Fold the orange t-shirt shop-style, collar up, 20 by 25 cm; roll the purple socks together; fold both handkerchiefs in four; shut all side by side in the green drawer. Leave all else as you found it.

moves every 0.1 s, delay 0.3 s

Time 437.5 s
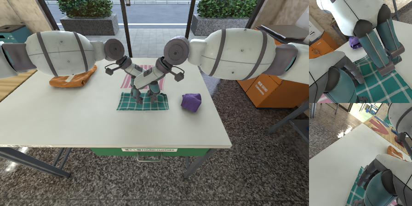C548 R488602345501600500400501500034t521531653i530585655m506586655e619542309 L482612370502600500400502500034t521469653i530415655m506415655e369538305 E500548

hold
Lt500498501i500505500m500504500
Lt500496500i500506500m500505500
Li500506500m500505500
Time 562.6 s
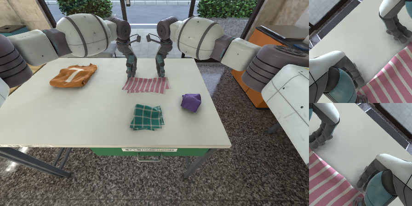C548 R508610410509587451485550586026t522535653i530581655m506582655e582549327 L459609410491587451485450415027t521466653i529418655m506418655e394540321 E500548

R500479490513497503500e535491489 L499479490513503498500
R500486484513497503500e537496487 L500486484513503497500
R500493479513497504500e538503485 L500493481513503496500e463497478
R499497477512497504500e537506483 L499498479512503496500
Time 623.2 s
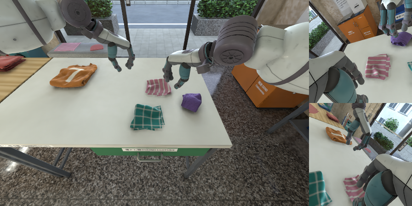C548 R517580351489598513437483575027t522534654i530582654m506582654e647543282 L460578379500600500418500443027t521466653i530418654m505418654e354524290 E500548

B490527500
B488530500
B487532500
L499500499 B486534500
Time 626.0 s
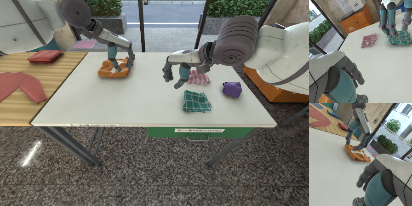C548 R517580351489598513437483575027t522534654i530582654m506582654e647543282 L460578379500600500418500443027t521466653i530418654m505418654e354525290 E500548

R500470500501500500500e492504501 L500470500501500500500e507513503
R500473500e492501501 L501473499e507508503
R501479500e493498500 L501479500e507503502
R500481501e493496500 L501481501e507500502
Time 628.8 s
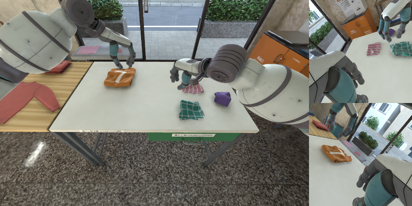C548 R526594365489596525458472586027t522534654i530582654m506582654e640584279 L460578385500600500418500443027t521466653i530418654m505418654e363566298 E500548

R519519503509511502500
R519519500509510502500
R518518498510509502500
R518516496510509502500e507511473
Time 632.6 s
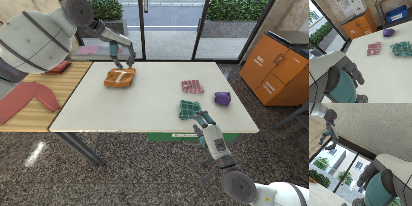C548 R545618323481547586490412546033t522531654i530585654m506585654e657593208 L460578385500600500418500443027t521466653i530418654m505418654e363565298 E500548

R509539480494507500500e492510485
R505543489491506499500e490514490
R503544497490505499500e489518493
R501544502489505499500e487521495
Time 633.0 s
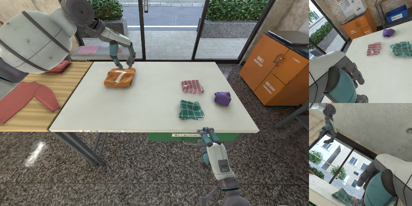C548 R551630310490548587495413548034t522530654i530585654m506585654e655594199 L460578385500600500418500443027t521466653i530418654m505418654e363565299 E500548

R501543504489504499500
R501538510491503500500
R500533514494502500500
R500523517
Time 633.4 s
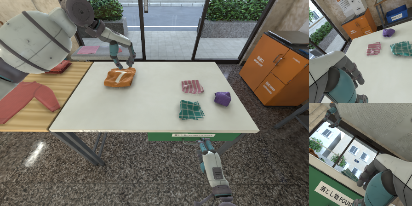C548 R553650307498560580499420560034t522530654i530585654m506585654e651601195 L460578385500600500418500443027t521466653i530418654m505418654e363565298 E500548

R500515515
R500508509
hold
hold
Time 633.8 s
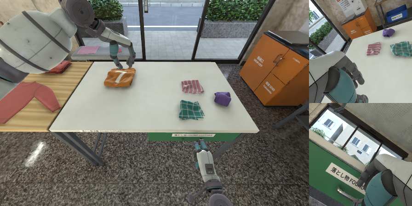C548 R553664312500567575500425567034t522530654i530585654m506585654e645610196 L460578385500600500418500443027t521466653i530418654m505418654e363565299 E500548

hold
R500501502
R500503506
R500505509
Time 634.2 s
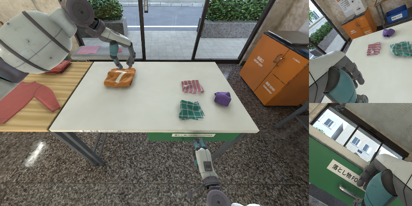C548 R553667315500567574500426567034t522530654i530585654m506585654e644611197 L460578385500600500418500443027t521466653i530418654m505418654e363565299 E500548

R500507510e498504507
R501508510
R501508511
R500509510
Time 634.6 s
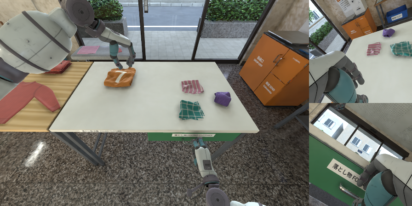C548 R553668317500567574500426567034t522530654i530585654m506585654e643613197 L460578385500600500418500443027t521466653i530418654m505418654e363565298 E500548

R500508509
R500506507
R500505505
hold
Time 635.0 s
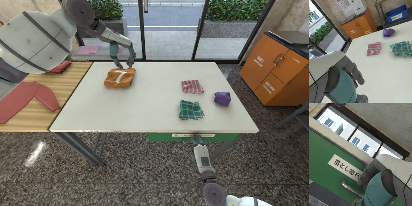C548 R553671321500567574500426567034t522530654i530585654m506585654e641615200 L460579385500600500418500443027t521466653i530418654m505418654e363566298 E500548

Rm499503501
hold
Rm499504502
Rt500503500i500499500m500502502
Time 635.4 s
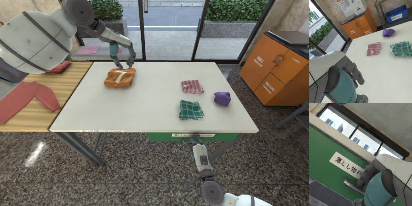C548 R553673323500566575500425566033t522530654i530585654m506583653e640617201 L460578385500600500418500443027t521466653i530418654m505418654e363566299 E500548

R501501501t500506500i500495500m500497501
R501501500m500496500
R500500499t500506500i500495500m500495500
R500499499t500505500i500495500m500495500
Rt500505500i500495500m500495500
Rt499505500i500495500m500495500
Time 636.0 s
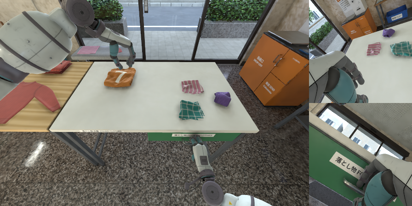C548 R553674323500566575500425566025t522535654i530581655m506580655e640617201 L460579385500600500418500443027t521466653i530418654m505418654e363566298 E500548

Rt499505500i500495500m500495500
Rt500505500i500495500m500495500
Rt500505500i500495500m500495500
Rt500501500i500495500m500495500
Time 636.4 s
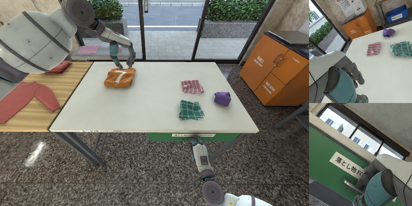C548 R553673323500567574500426567014t522541654i530575655m506574654e640617201 L460579385500600500418500443027t521466653i530418654m505418654e363566299 E500548

R500500499i500495500m500500499
R500500497t501508498i500496499m500497499
R500500493t502521493i499489495m501494497
R500500491t503531487i499482491m501488494
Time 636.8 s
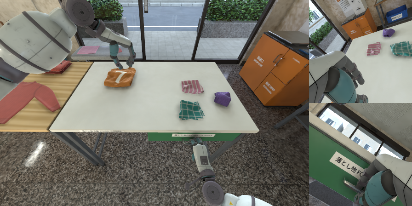C548 R553673323500567574500426567005t521544654i530570655m506570655e640616200 L460579385500600500418500443027t521466653i530418654m505418654e363566298 E500548

R499500489t504532486i499477489m501485493
R499498487t503530487m501485492
R499497486t503528488
hold
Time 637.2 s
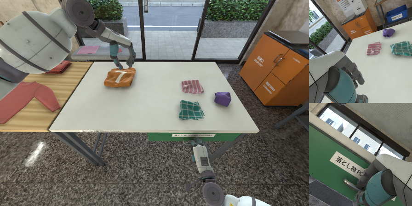C548 R553674321500567574500426567003t522548653i530571655m506571656e640616199 L460579385500600500418500443027t521466653i530418654m505418654e363565298 E500548

hold
R499498494
hold
hold
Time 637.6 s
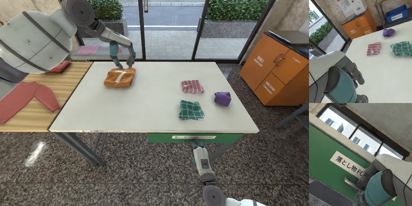C548 R553674319500567574500426567001t522549653i530570655m507571655e641616198 L460579385500600500418500443027t521466653i530418654m505418654e363565298 E500548

R499498490
R499498485
R499498481
R499498479e507491494
R499498477
R499498476
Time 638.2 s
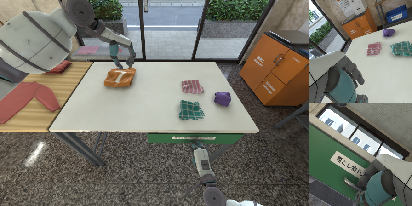C548 R553674317500567574500426567001t522549653i530570655m507571655e641615197 L460579385500600500418500443027t521466653i530418654m505418654e363565298 E500548

R499498476
R499498476
R499498476
R499498475
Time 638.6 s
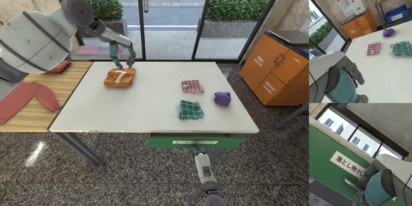C548 R553674310500567574500426567001t522549653i530570655m507571655e643612194 L460579385500600500418500443027t521466653i530418654m505418654e363565298 E500548

R499498475
R499498476
R499498476
R500498475
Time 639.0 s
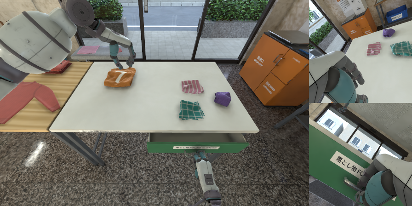C548 R553674302500567574500426567001t522549653i530571655m507571655e644610191 L460579385500600500418500443027t521466653i530418654m505418654e363565298 E500548

R500498475
R499498476e505492495
R499498476
R500498476
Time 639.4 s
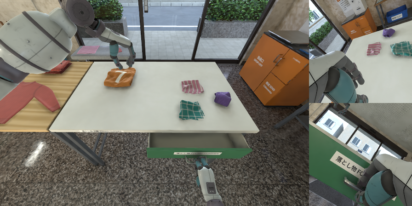C548 R553674294500567574500426567001t522549653i530571655m507571655e645607187 L460579385500600500418500443027t521466653i530418654m505418654e363565298 E500548

R499498475
R499498476
R500498476
R500498476
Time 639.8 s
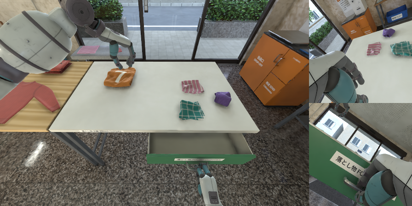C548 R553673287500567574500426567001t522549653i530570655m507571655e646605185 L460578385500600500418500443027t521466653i530418654m505418654e363565298 E500548

R499498477t503527488i499477490m500485492
R499498479
R500498482
R500498484i504476489
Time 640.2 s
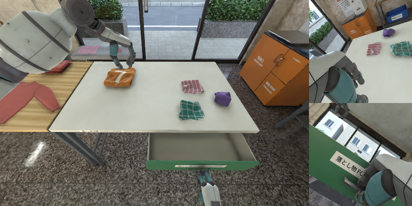C548 R553673279500567574500426567001t522549653i530571655m507571655e647602182 L460578385500600500418500443027t521466653i530418654m505418654e363565298 E500548

hold
hold
hold
R501498491
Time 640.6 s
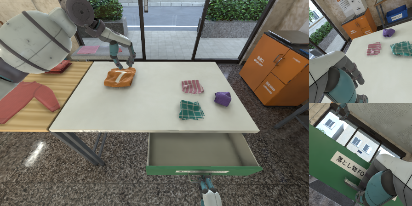C548 R553673274500567574500426567001t521549652i524570654m506570655e647601180 L460578385500600500418500443027t521466653i530418654m505418654e363565298 E500548

R501498488
R500498484
R500498482
R500498480
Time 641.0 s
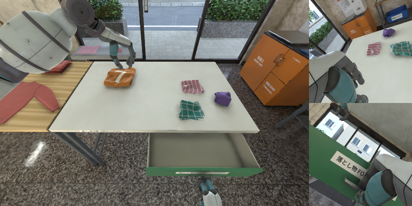C548 R553673273500567574500426567000t521549652i525570654m506570655e647601180 L460579385500600500418500443027t521466653i530418654m505418654e363565298 E500548

R500498480t502527489
R501498481
R501498481
R500498483
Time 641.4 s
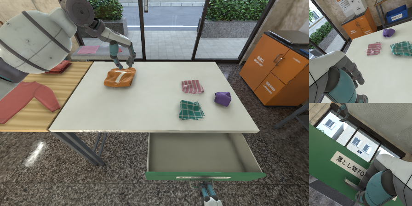C548 R553673268500567574500426567000t521549652i525570654m506570655e647599178 L460578385500600500418500443027t521466653i530418654m505418654e363565298 E500548

R500498486
hold
hold
hold
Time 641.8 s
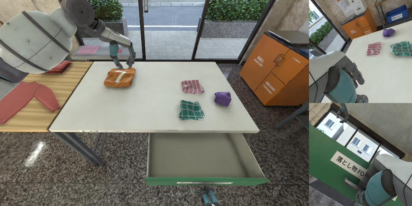C548 R553673263500567574500426567000t521549653i525570654m506570655e647598176 L460578385500600500418500443027t521466653i530418654m505418654e363565298 E500548

R501498489
R501498484t502526489i504475489
R501498482t505530486i504479491m501488494
R500498482
R500498482
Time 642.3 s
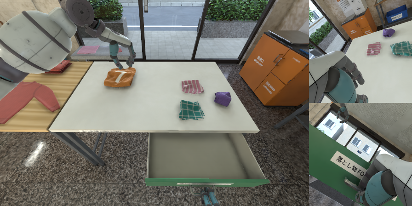C548 R553673262500567574500426567000t521549653i525570654m506570655e647598175 L460579385500600500418500443027t521466653i530418654m505418654e363565298 E500548

R499497483e502496499
R499497487e503496500
R499497491
hold
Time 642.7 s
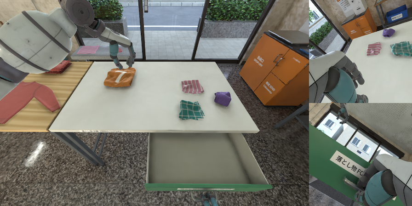C548 R553674257500567574500426567000t523550652i529570654m506570655e647596174 L460578385500600500418500443027t521466653i530418654m505418654e363565298 E500548

hold
R499497490
R499497486
R499497483
R499497483
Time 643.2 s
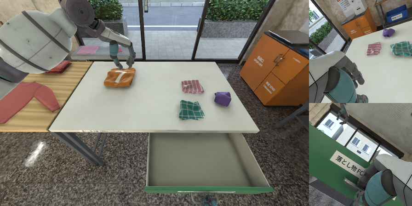C548 R553674255500567574500426567000t523550652i529570654m506570655e648596174 L460578385500600500418500443027t521466653i530418654m505418654e363565298 E500548

R499497483
R499497484
R499497488
hold
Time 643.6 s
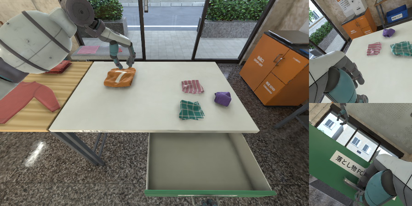C548 R553674251500567574500426567000t523550652i529570654m506570655e647595173 L460578385500600500418500443027t521466653i530418654m505418654e363565298 E500548

R499497493
hold
R499497493499500500500
R499497490498500500500
R499497486496500500500
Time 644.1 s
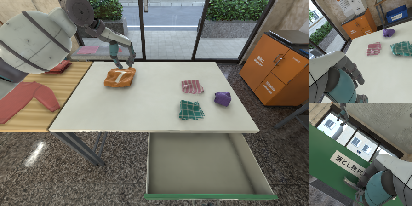C548 R553674249500567574500426567000t523550652i529570654m506570655e647595172 L460578385500600500418500443027t521466653i530418654m505418654e363565298 E500548

R499497483495499500500
R499497483495499500500
R499497484495500500500
R499497485496500500500
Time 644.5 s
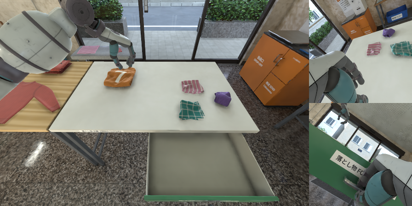C548 R553674247500570572501428570000t523550652i530570654m506570655e648594172 L460578385500600500418500443027t521466653i530418654m505418654e363565298 E500548

R499497488497500500500
R499497491
hold
hold
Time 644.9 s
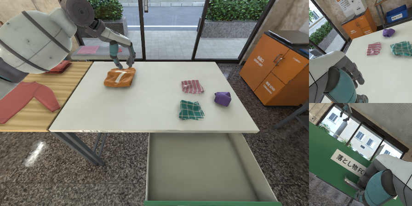C548 R553674242500574567500433574000t523551652i530570654m506570655e649591172 L460578385500600500418500443027t521466653i530418654m505418654e363565298 E500548

R499496490498500500500
R499496486496500500500
R499496484495500500500
R499496484495500500500
R499496484495500500500
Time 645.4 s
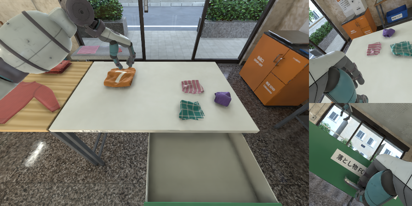C548 R553674242500575566500434575000t523551652i530570654m506570655e650590171 L460578385500600500418500443027t521466653i530418654m505418654e363565298 E500548

R499496485496500500500
R499496488
R499496492499500500500
hold
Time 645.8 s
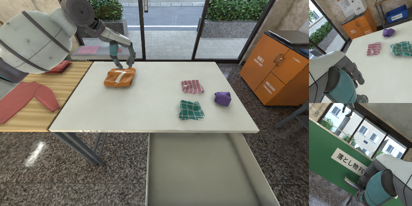C548 R553674237500580560501440580000t523551652i530570654m506570655e651588171 L460578385500600500418500443027t521466653i530418654m505418654e363565298 E500548

hold
R499496491498499500500
R499496488496499500500
R499496486495500500500
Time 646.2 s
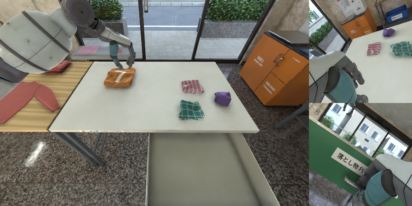C548 R553674236500581559501441581000t523551652i530570654m506569655e651587171 L460578385500600500418500443027t521466653i530418654m505418654e363565298 E500548

R499496486495500500500
R499496486495500500500
R499496487495500500500
R499496489
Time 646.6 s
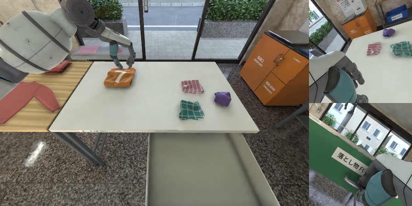C548 R553674234500583555500445583000t523551652i530570654m506569655e652585171 L460578385500600500418500443027t521466653i530418654m505418654e363565298 E500548

hold
hold
hold
R499497496t501514495i500489496m500494497
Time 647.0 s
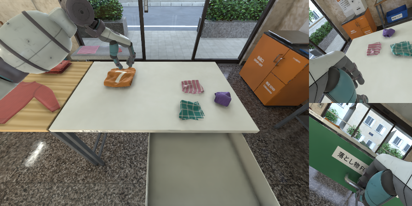C548 R553674231500587550500450587000t523552651i530570654m506569655e653584171 L460578385500600500418500443027t521466653i530418654m505418654e363565298 E500548

R499498498t500499500i500499500m500499500
Ri500501500m500501500
R499497497m500501500
R499490493t500500499i500500499m500501499 L500500500
R500481489t500499500i500500499m500500499
R503474486502496501500t500497500i500502499m501502498
